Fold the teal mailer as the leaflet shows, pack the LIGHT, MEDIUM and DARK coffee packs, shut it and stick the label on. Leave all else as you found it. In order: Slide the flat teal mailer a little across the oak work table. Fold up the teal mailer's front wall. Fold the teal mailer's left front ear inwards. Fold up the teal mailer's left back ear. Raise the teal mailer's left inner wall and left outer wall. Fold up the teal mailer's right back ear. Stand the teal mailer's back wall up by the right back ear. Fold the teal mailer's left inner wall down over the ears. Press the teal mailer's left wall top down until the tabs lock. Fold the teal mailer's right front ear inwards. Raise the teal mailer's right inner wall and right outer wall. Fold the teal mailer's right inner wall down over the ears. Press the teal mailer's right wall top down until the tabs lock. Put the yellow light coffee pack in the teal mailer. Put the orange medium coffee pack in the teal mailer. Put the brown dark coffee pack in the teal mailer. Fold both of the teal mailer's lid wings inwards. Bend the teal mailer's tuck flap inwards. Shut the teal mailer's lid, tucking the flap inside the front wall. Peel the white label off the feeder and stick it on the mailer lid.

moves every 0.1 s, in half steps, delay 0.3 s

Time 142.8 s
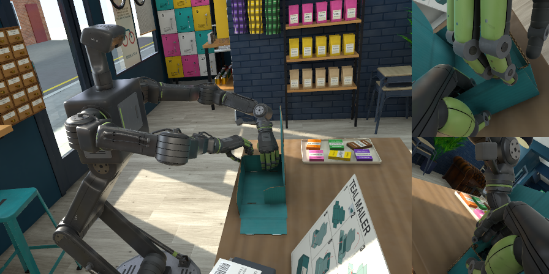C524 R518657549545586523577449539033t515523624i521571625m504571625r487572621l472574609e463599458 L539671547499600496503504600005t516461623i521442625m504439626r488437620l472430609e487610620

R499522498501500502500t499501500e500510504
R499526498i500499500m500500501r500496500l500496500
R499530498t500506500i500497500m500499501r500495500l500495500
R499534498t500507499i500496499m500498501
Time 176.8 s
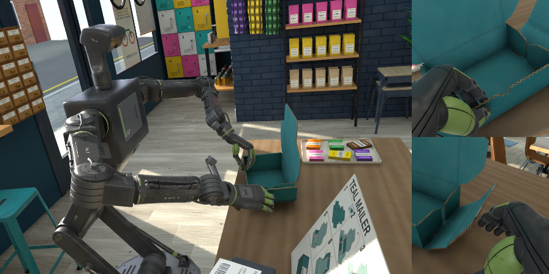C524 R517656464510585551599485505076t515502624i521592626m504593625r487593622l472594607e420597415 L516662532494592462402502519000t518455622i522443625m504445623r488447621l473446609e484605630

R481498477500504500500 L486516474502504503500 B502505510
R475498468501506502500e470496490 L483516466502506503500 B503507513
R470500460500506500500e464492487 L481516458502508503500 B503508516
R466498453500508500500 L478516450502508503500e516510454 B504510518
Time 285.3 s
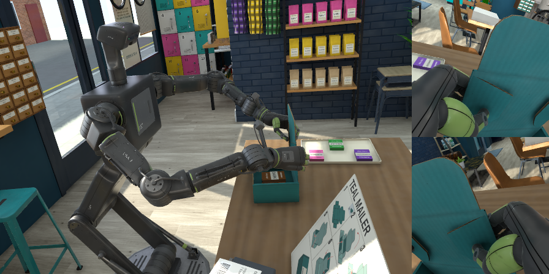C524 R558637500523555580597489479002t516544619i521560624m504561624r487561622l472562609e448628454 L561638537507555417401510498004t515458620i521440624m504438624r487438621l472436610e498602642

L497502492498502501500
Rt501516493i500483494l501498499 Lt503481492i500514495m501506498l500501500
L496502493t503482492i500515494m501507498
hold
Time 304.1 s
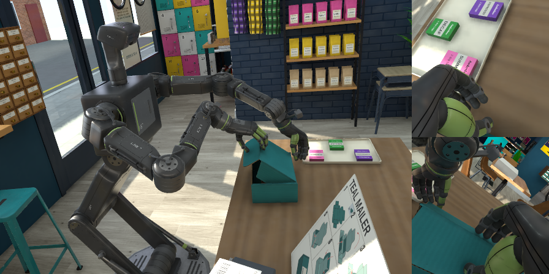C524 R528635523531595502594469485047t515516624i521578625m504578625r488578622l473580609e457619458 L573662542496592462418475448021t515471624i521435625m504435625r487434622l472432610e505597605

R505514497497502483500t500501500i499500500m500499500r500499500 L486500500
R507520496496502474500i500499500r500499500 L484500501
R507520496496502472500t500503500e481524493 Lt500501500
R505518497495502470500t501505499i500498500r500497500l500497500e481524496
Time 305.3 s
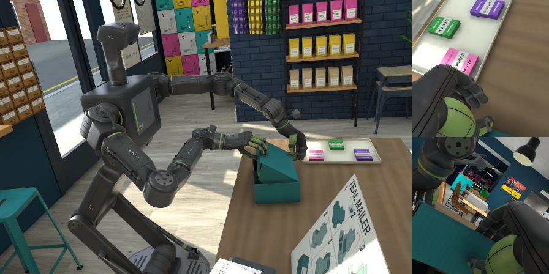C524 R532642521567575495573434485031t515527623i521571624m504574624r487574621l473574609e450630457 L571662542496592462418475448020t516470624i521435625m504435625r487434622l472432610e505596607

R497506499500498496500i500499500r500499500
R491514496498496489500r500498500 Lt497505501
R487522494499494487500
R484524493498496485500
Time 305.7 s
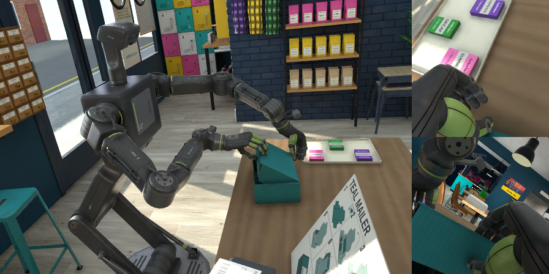C524 R532642521567574496573433485032t514525623i521571625m504572625r487573622l473571609e449631457 L571662542496592462418475448020t516470624i521435625m504435625r487434622l472432610e505596607

R485524495498498485500t500503500
R489526497499500487500 Lt498502500
R493520500501500490500
R496508500 Lt498501500
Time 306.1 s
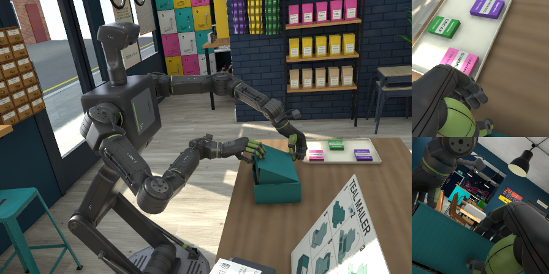C524 R529647520574567497567426488033t515524623i521571625m504573625r487572622l473571609e445634455 L571662542496592462418475448023t514473625i521435625m504435625r487434622l472432610e505596607

R497502499499500498500 Lt498501500
Lt499500500
R500498500
R500498500501500502500t500503500i500499500
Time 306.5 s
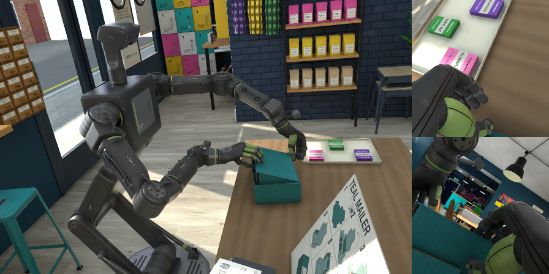C524 R528650520578563497562423488034t515524624i521571625m504573625r487572622l473571609e441637455 L571662542496592462418475448023t514473625i521435625m504435625r487434622l472432610e505596607

R499500498501498506500t500501500i500499500m500499500r500499500 Lt499500500
R498504497502498511500t500499500i500502500m500502500r500502500l500502500 Lt499500500
R498504497501496513500t500497500i500504500m500504500r500504500l500504500 Lt499499500
R496504498501496516500t500500499i500501500m500501500r500501500l500501500e508480490
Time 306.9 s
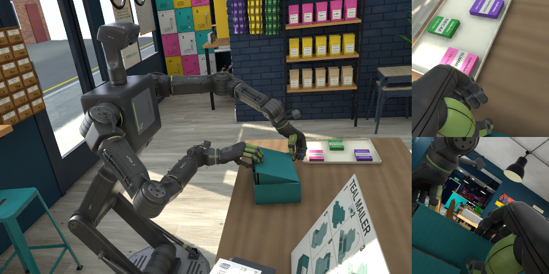C524 R528650520577564497563423489034t515523624i521571625m504573625r487572622l473571609e441637455 L571662542496592462418475448022t514472625i521435625m504435625r487434622l472432610e505596607

R494506499502496522500t500498500i500502500m500502500r500502500l500502500
R491510501504498528500t500497500i500503500m500503500r500503500l500503500 L498500501
R491510501504498533500r500504500
R489510502502498534500m500503500r500502500 Lt500500499
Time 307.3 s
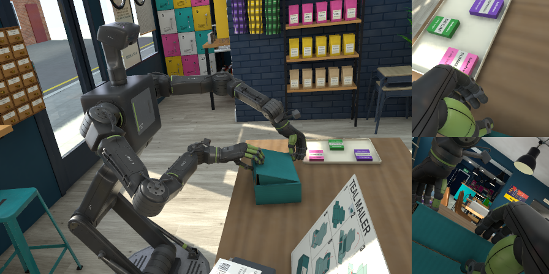C524 R527651520569572500572431490039t515521624i521574625m504576625r487575622l473573609e442634453 L571662542496592462418475448021t515471625i521435625m504435625r487434622l472432610e505596607

R491512501502498534500m500501500
R493516500503498536500e520472497
R493516500503496536500i500499500m500498500
R493512500503496531500m500497500
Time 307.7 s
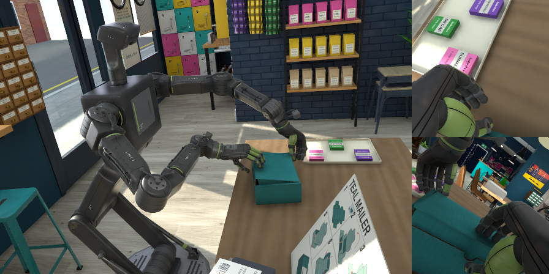C524 R525654520550586502586450490046t515519624i521578625m504581625r487578622l473577610e445630452 L571663542496592462418475448021t515471624i521435625m504435625r487434622l472432610e505596607

R496506500502498518500m500496500 Lt499501501
hold
Rm500495500
hold
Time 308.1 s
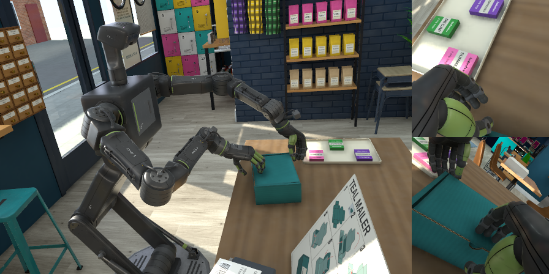C524 R524658520529596505595471491046t515518624i521577625m504581625r487578622l473577610e448625452 L571663542496592462418475448020t515471624i521435625m504435625r487434622l472432610e505597607

R497498502m500494499 L502492503500498500500
R494478501m500493499 L510476512500490500500e502486492
R492456503 L517456523499484498500e501474502
R493440500t500498500m500499500r500501500l500504500e507486500 L512432538t501500500e500464523
R493448500i500501500m500502501e511474498 L502430541
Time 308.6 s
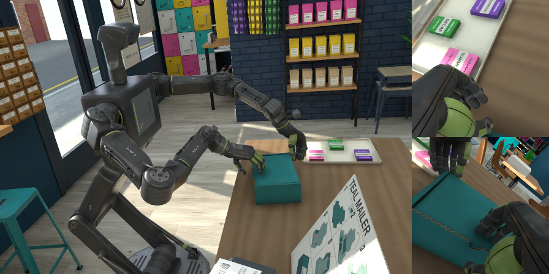C524 R523657520528596505596473492044t515518624i521577625m504578625r487578622l473577610e449624452 L572662542496592462419475447021t514472625i521435625m504435625r487434622l472432610e505596607

R495468503m500503501 L498454527500500500500
L496486509
Rt500499500
hold
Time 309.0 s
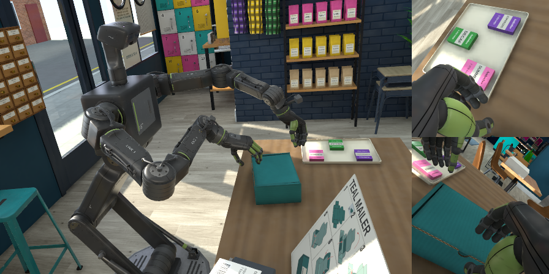C524 R522647520528596505596472491045t515517624i521577625m504576625r487579622l473580610e450620451 L574649549500592461422475442021t515472625i521435625m504435625r487434622l472432610e506589612

hold
Rm500501500
hold
R498498501
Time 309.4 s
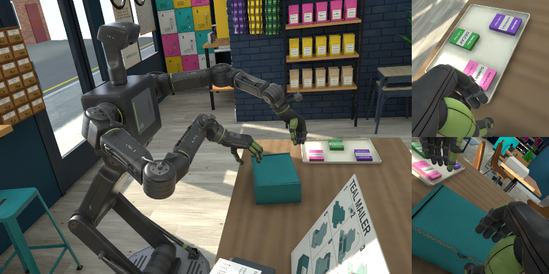C524 R522646520528596505596473491047t515516624i521578625m504578625r487579622l473580610e451619451 L574649549499592461422475442021t515472625i521435625m504435625r487434622l472432610e505588613

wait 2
R479494463496506493500t500504500i500496500m500495500r500495500l499497500
R460490426494510487500
R450490406494512483500t500504500i500496500r500495500l500497500
R452490408494512483500t500504500i500496500m500496500r500496500l500496500e417488439
R454490408492510484500l500496500
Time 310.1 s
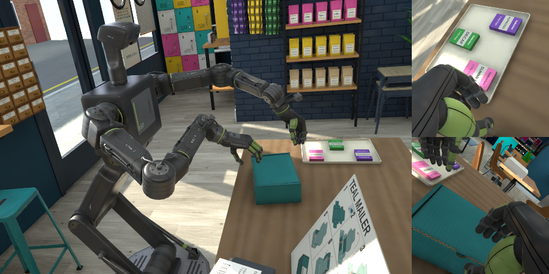C524 R520646515531595502595469489044t515517624i521576625m504576625r487577622l473579610e445619446 L574649550499592461422475442021t515472625i521435625m504435625r487434622l472432610e505588613

R455490410493510485500t500506500i500497500m500498500
R456492412493512485500t500501500i500499500
R456492412492512484500t500507499i500497500m500498500
R455490410492512484500t500499500i500500501m499500500
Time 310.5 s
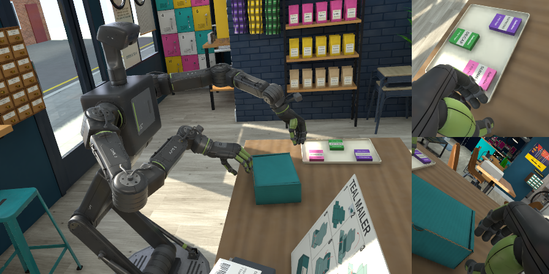C524 R512644497542591496590458484036t515521624i521572625m504572625r487572622l473575610e431617436 L574649549499592461422475442021t515472625i521435625m504435625r487434622l472432610e505588613

R455490410492512484500i500501500
R454492411493512485500m500501500
R455492413493510485500
R456490412492510484500
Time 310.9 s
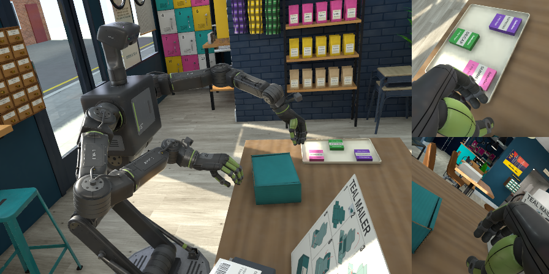C524 R503642476551585487582447479029t515526624i521569625m504570625r487572622l472574610e409612427 L574649549499592461422475442021t515472625i521435625m504435625r487434622l472432610e505588613

R456490412494512483500
R455492410494512483500
R455492410492512484500
R456490412493512485500
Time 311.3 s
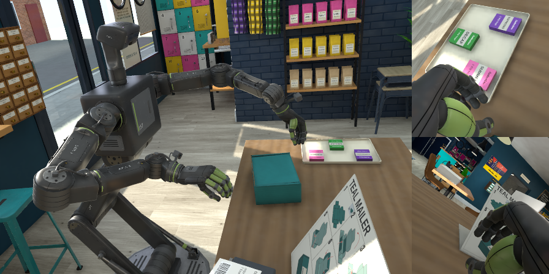C524 R494640456560577479574437476033t515523624i521571625m504571625r487572622l472574610e389601425 L574649549499592462422475442021t515472625i521435625m504435625r487434622l472432610e505588613

R457492413493512485500
R461500416492512484500e475480509
R467512424492512484500e483498503
R475524430494510487500
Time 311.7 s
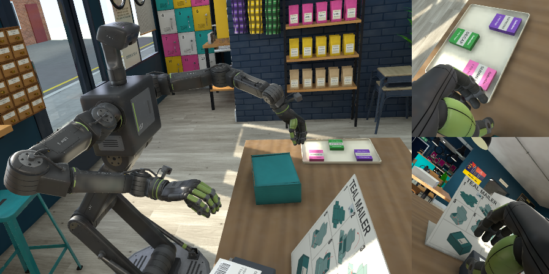C524 R485639436566569470563427473033t515523624i521571625m504571625r487572622l472574610e376589427 L574649549499592462422475442021t515472625i521435625m504435625r487434622l472432610e505589613

R483538440496506490500
R493554448
R500560458499502498500
R500540477
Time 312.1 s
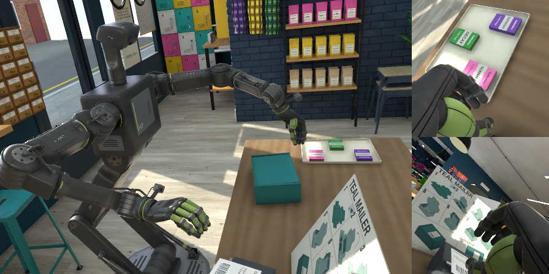C524 R479641418571559462552420472033t515523624i521571625m504571625r487572622l472574610e373587428 L574649549499592462422475442021t515472625i521435625m504435625r487434622l472432610e505589612

hold
hold
hold
hold
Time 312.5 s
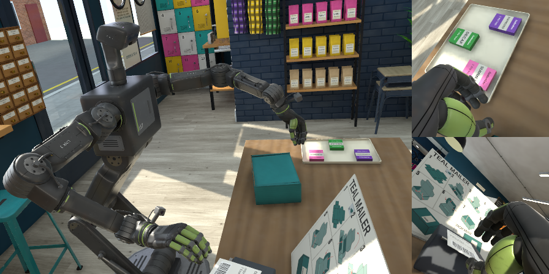C524 R478652409572557460550418472033t515523624i521571625m504571625r487572622l472574610e378592427 L574649549499592462422475442021t515472625i521435625m504435625r487434622l472432610e505589613

hold
hold
R501496502
hold
hold
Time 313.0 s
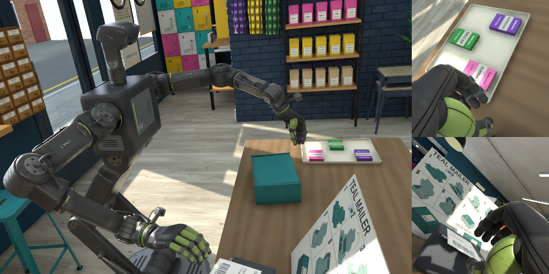C524 R478652409571557460550418472033t515523624i521571625m504571625r487572622l472574610e378592427 L574649549499592462422475442021t515472625i521435625m504435625r487434622l472432610e505588613

hold
R511510495
R525522487i500501500
R530524484t500504500i500498500m500499500
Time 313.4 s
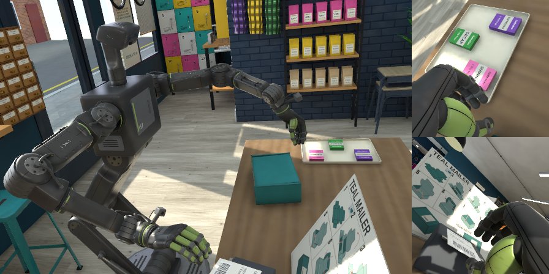C524 R479652409571557460550418472033t515523624i521571625m504571625r487572622l472574610e378592427 L574649549499592462422475442021t515472625i521435625m504435625r487434622l472432610e505588613

R528516485t500499500i500501500m500501500r500499500l500499500
R526508489t500504500i500498500m500499500
R521502492t500499500i500501500m500501500
R511498495t500504500i500498500m500499500
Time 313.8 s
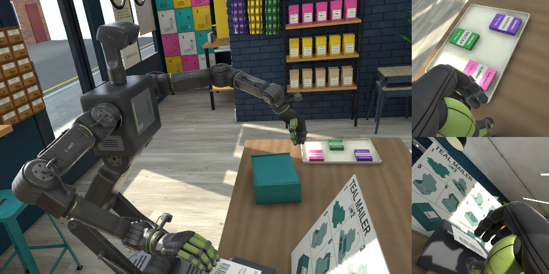C524 R484657406571558460550418472031t515525624i521571625m504571625r487572622l472574610e382597426 L574649549499592462422475442021t515472625i521435625m504435625r487434622l472432610e505589613

Rt500498500i500499500
R498496501
R498496501t500500501i500497500m500496500r500497500l500497500
Rt500506499i500498500m500499500
